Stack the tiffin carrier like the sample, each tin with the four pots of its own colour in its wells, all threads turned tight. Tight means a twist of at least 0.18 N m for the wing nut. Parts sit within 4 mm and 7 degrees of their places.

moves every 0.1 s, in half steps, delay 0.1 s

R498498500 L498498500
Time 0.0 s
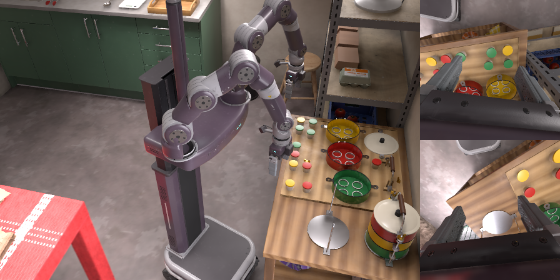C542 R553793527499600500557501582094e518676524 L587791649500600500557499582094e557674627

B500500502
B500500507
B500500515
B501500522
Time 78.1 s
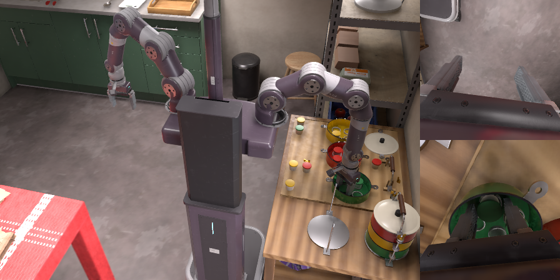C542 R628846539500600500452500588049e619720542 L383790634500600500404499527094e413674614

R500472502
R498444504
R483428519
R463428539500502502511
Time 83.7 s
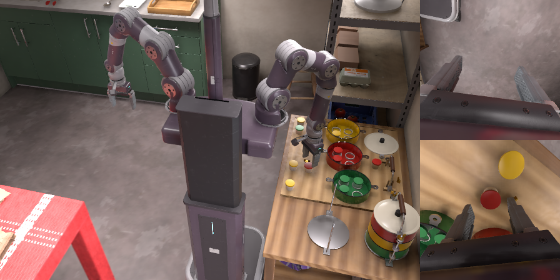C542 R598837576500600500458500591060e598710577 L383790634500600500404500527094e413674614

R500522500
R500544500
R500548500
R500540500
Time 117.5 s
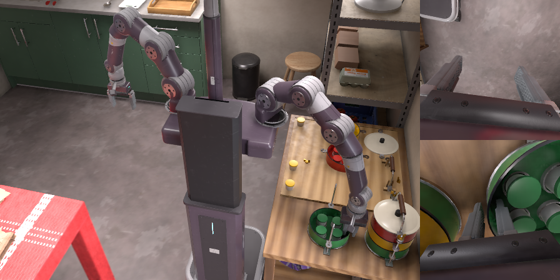C542 R621850487499600501403499526024e598732510 L383790634500600500404500527094e413674614

R500488502
R500462502
R498432504
R498402504
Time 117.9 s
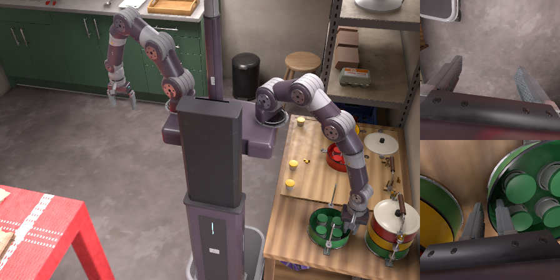C542 R621843487499600501403499526024e598724511 L383790633499600500404499527094e413674614

R493394516502498500500
R481408545502492500500
R466438576500484502536
R457472599500478502500
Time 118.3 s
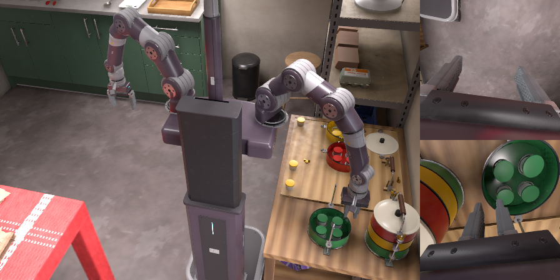C542 R617824496499600501402499520038e594705517 L383790633500600500404499526094e413674614

R452498611502476500500
R449510615502476500500
R449510615500476500500
R449510615500476500500
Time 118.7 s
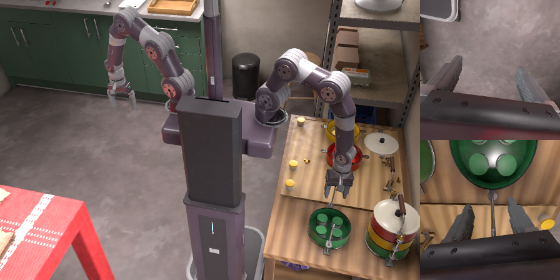C542 R607824520500600500400500502060e594699529 L383790634499600500404499527094e413674614

R450510613502476500500e487500571 Le498500500
R450510613502476500500
R452510609500476500500
R461508589500480500500
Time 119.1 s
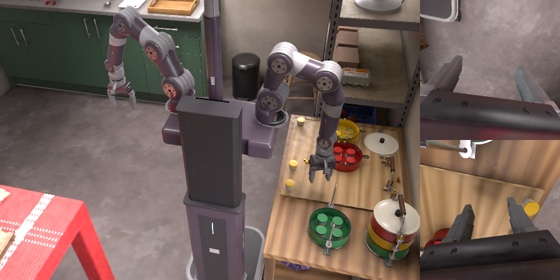C542 R597827543500600500401500485060e590700546 L383790634499600500404499526094e413674614

R468506576502484502500e490504557 Le500500498
R473506574502484500500e512502557 Le502500500
R465508588502480500500e520506582 Le502500500
R456510605502478500500e528512614 Le502500500
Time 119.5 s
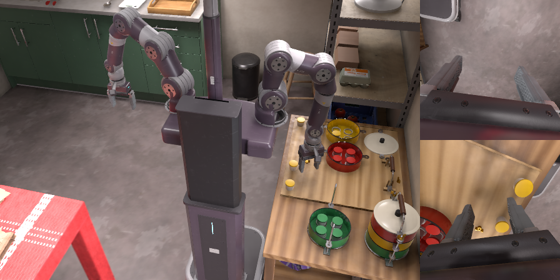C542 R589828561500600499404499472060e592701562 L383790634500600500404500527094e413674614

R452516609504478500500e505522629
R457524599504478500500e477528621
R469536566504486500500
R484544531504494500500
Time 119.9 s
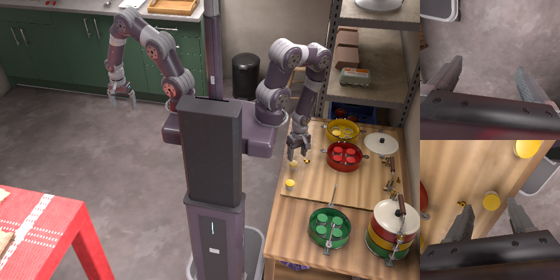C542 R582832579500600499409500459060e591705583 L383791634499600500404499527094e414674614

R495530508
R500510500502498500500
hold
hold
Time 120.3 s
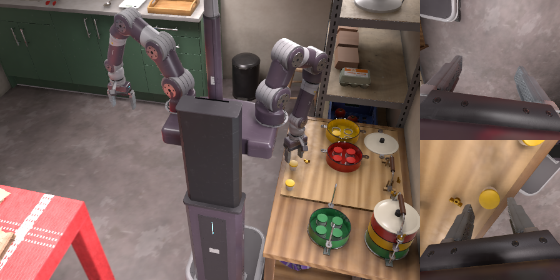C542 R580837581500600500410500457060e590711588 L383790634500600500404499527094e414675614

hold
hold
R502500498
R504500496
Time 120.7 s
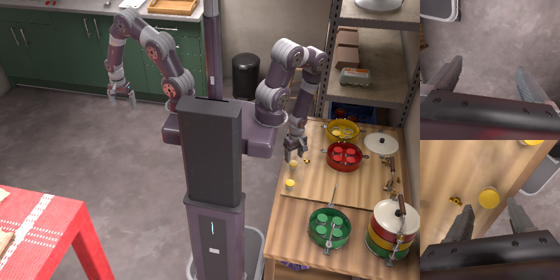C542 R580837581500600500410500457060e590711588 L383791634500600500404500527094e414675614

R504500498
hold
hold
hold
R500522498
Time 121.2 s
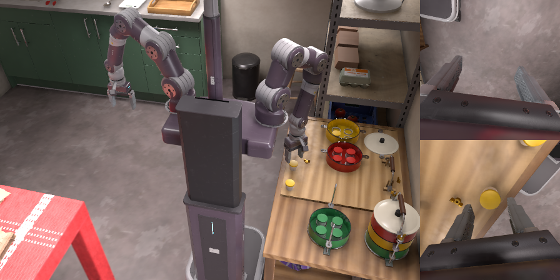C542 R581837581500600500410500457060e590711588 L383790634500600500404500527094e414675614

R500544496e519548511 Le498500500
R502550496
R504540498
R502524500
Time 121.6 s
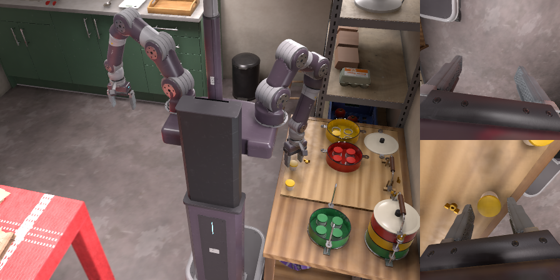C542 R581846581500600500410500457060e593722589 L383790634500600500404500527094e414674614

hold
hold
R500498498
R500500498500500500477
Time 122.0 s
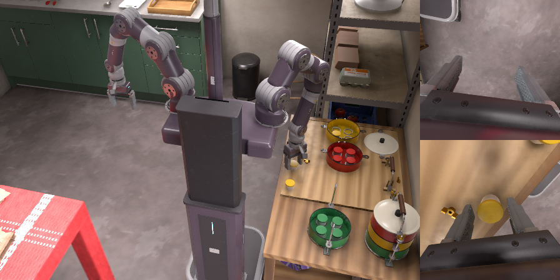C542 R581848581500600500410500457060e593722590 L383790634500600500404500527094e414674614

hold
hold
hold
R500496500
